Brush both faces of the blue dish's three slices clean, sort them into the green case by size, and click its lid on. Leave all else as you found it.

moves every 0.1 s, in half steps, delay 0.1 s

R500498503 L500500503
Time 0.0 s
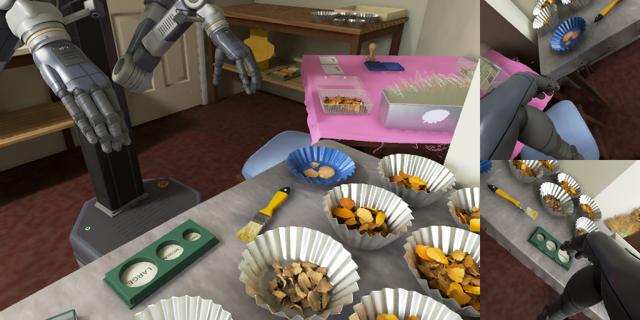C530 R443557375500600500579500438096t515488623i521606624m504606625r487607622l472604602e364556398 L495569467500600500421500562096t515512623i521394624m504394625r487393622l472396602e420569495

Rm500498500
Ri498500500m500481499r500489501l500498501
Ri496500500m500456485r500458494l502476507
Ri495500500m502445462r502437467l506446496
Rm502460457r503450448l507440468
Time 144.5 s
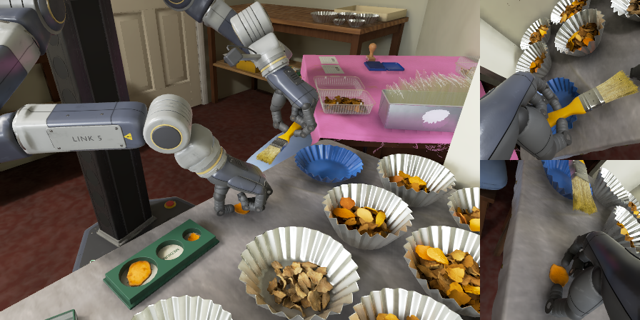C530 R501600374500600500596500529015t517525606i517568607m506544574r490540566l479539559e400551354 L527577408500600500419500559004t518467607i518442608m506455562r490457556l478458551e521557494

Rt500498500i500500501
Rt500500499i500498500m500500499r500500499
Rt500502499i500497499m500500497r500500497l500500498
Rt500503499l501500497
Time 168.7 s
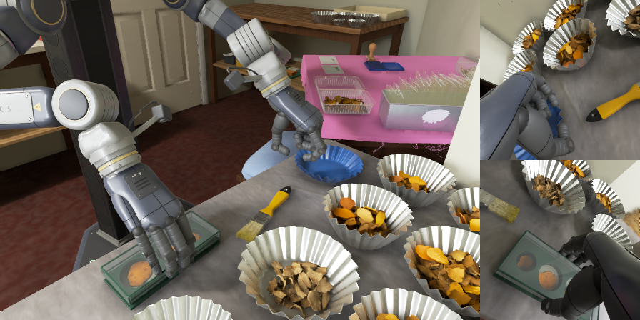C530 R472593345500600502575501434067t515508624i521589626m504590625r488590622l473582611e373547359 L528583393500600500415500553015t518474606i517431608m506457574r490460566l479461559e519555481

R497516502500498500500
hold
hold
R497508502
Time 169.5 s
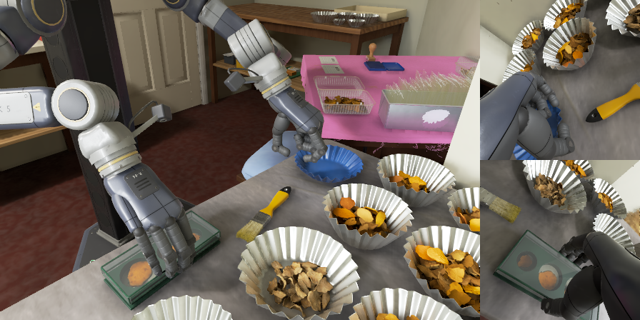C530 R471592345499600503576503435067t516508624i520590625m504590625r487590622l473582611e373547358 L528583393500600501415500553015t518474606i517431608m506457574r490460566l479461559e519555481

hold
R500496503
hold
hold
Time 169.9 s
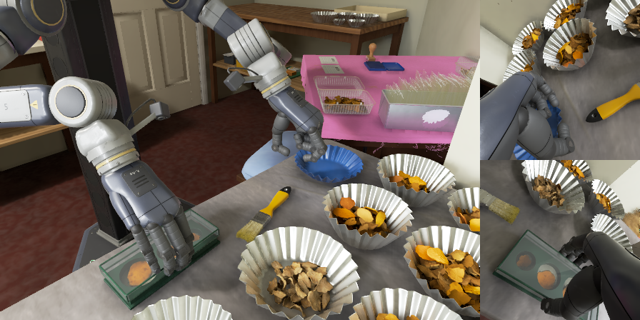C530 R471591345499600502576502435067t516508624i520590625m504590625r487590622l473582611e372547359 L528583393500600500415500553015t518474606i517431608m506457574r490460566l479461559e519555481

hold
R500498503496500498500
R498500504495500496500
R498506504
R500512503
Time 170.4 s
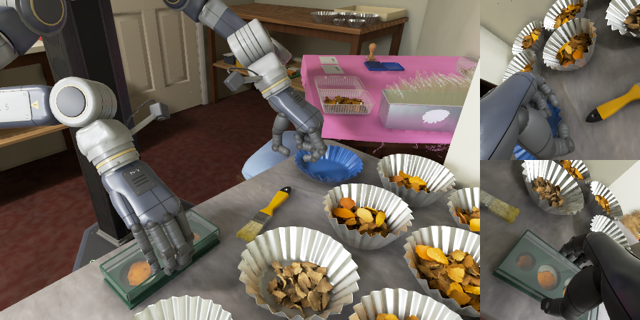C530 R471592345501600500576499435067t516508624i520590625m504590625r487590622l473582611e371548360 L528583393500600500415500553015t518474606i517431608m506457574r490460566l479461559e519555481

R500514503
R498514501
hold
R500502503
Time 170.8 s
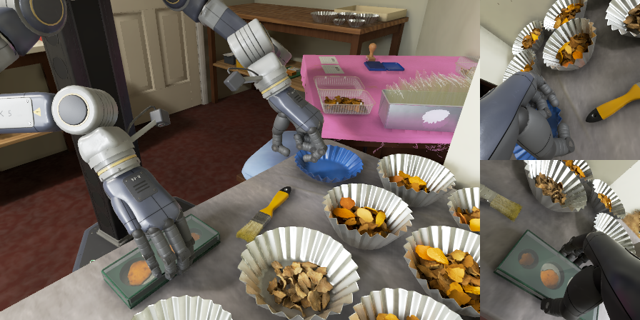C530 R471594345501600500576499435067t516508624i520590625m504590625r487589622l473582611e371549361 L528583393500600500415500553015t518474606i517431608m506457574r490460566l479461559e519555481

hold
hold
R500510503
R500516503
R498522501
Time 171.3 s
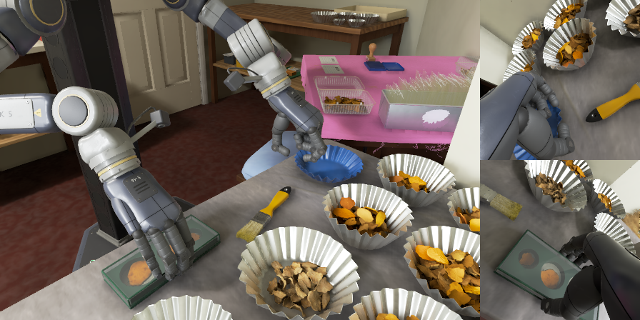C530 R471595345502600499576499435067t516508624i520590625m504589625r487589621l473583611e371550361 L528583393500600500415500553015t518474606i517431608m506457574r490460566l479461559e519555481

R498526501
R498526501
hold
hold
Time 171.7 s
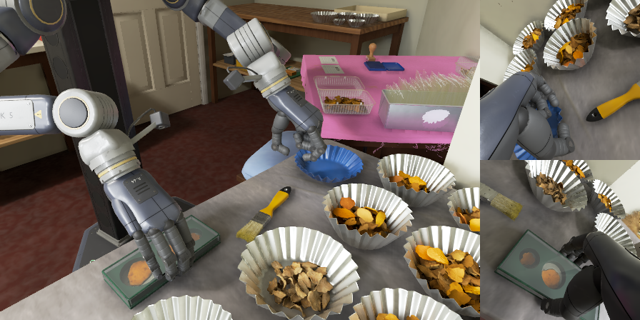C530 R471595345502600499576498435067t516507624i520589625m503589625r487589621l473583611e371550361 L528583393500600500415500553015t518474606i517431608m506457574r490460566l479461559e519555481

R498516501501500502500
R498506501
R498496501
R498488501e500488493
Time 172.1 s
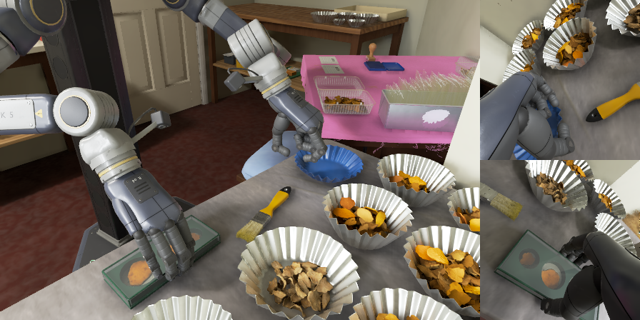C530 R471595345501600500576499435067t516507624i520589625m504589625r487589621l473583611e372550361 L528583393500600501415500553015t518474606i517431608m506457574r490460566l479461559e519555481

R498488501
hold
R498494504
R500496503
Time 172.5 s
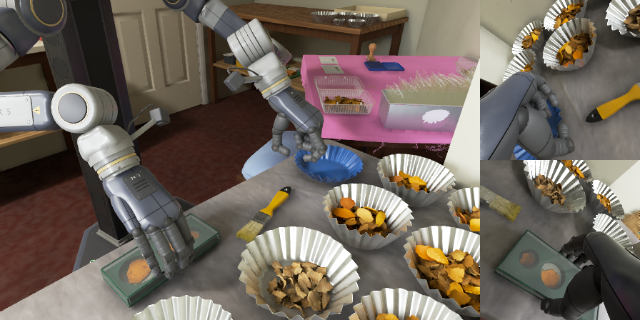C530 R471593345501600500576499435067t516507624i520589625m503589625r487589621l473583611e371548360 L528583393500600500415500553015t518474606i517431608m506457574r490460566l479461559e519555481

hold
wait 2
R500504503
R500510503t501534494i500482499m501490499r500495500l500499500
Rt500512500i500494500m500496500r500498500l500501500
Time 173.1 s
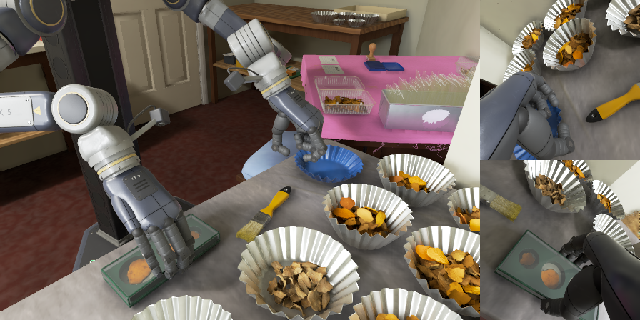C530 R471595345501600500576499435067t516507624i520589625m504589625r487589621l473583611e371549360 L528583393500600500415500553015t518474606i517431608m506457574r490460566l479461559e519555481

Rt500499500i500501500m500501500r500501500
Rt500498500i500502500m500502500r500502500l499505499
Rt500498500i500503500m500503500r500504500l500504499
Rt500497500i500504500m500504500r500505500l500504499
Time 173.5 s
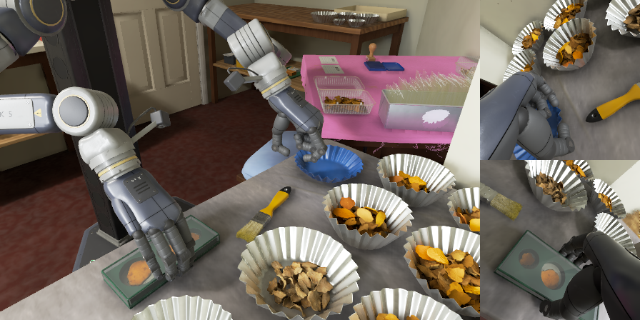C530 R471595345501600500576499435073t516504624i520592625m504592625r487591622l472586610e371549360 L528583393500600500415500553015t518474606i517431608m506457574r490460566l479461559e519555481

Rt499487499i500508501m500511500r500511500l500509497
Rt499489500i500509500m500509500r500508500l500509497
Rt499494500i500503499m500503500r500503500l500509497
Rt500501501i500498500m500498500r500498500
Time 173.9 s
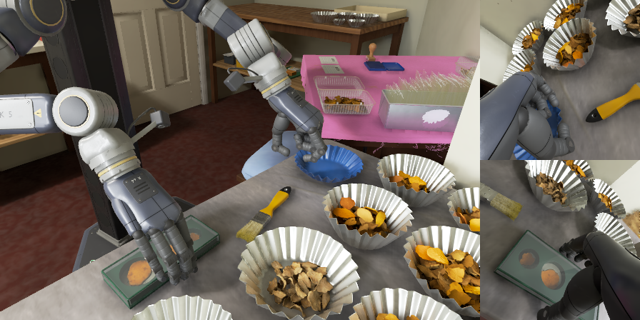C530 R471595345501600500576499435093t515493624i520601626m503601625r487601622l473595607e371549360 L528583393500600500415500553015t518474606i517431608m506457574r490460566l479461559e519555481

Ri501500499
Rl500502499
Rt500501500l500501500
hold
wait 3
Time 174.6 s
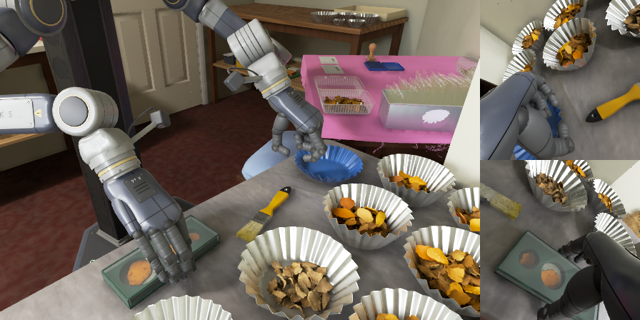C530 R471595345501600500576499435087t515495624i521596627m503599625r487599622l472599605e371549360 L528583393500600500415500553015t518474606i517431608m506457574r490460566l479461559e519555481

R498486501
R498474501 L500496503
R496460505 L500486503
R492450509 L500472503t499504500i500496500e509484496
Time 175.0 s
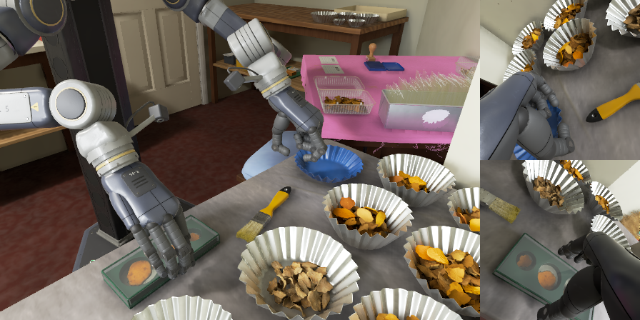C530 R471590345501600500576499435087t515495624i521596627m503599625r487599622l472599605e371547359 L528582393500600500415500553015t518474606i517431608m506457574r490460566l479461559e519555481

R477442517 L490458507t498513503i498488503e511480494
R468436524 L481452514t497515508i498485508e509482496
R465436526 L466454525i499490507
R466442525 L455462533i500495504
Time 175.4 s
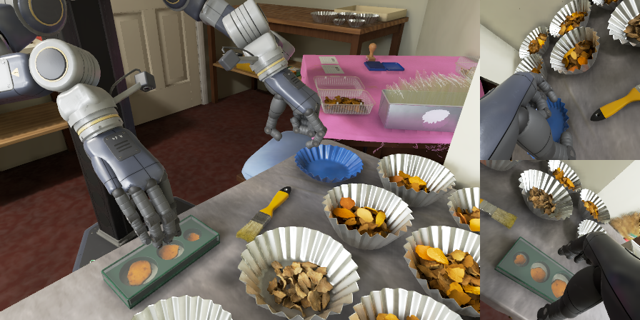C530 R465576349501600499576499435087t515495624i521596627m503599625r487599622l472599605e367541359 L523572396500600500415500553037t515489613i515417615m506457574r490460566l479461559e521551480

R474456519e484474499 L461472528500500500500t499502502
R484472512 L474480519t500501501
R493486508 L488490511
R498494504 L496496505t501500500
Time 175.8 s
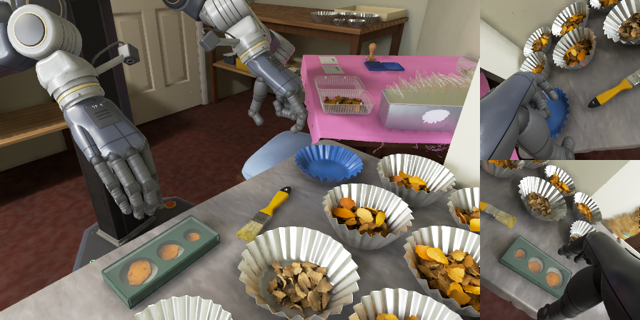C530 R461570352501600500576499435087t515495624i521596627m503599625r487599622l472599605e364537359 L517568400500600500415500553039t514491615i515416616m506457574r490460566l479461559e521551480

hold
hold
hold
hold
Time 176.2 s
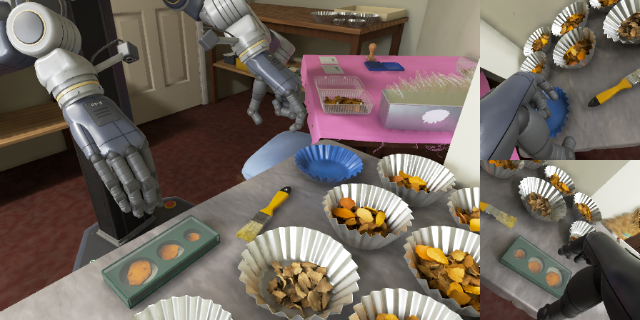C530 R461570352501600500576499435087t515495624i521596627m503599625r487599622l472599605e364537359 L517568400500600500415500553039t515491615i515415616m506457574r490460566l479461559e521551480

hold
hold
hold
hold
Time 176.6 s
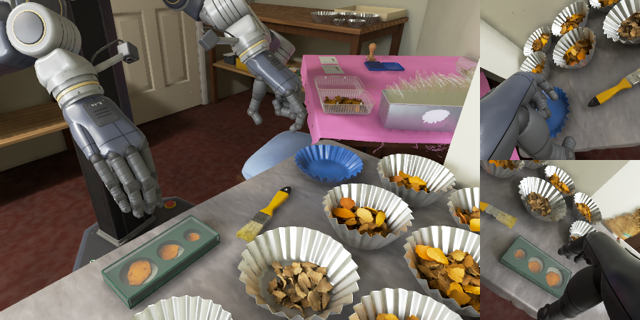C530 R461570352501600500576499435087t515495624i521596627m503599625r487599622l472599605e364537359 L517568400500600500415500553039t515491615i515415616m506457574r490460566l479461559e521551480

done
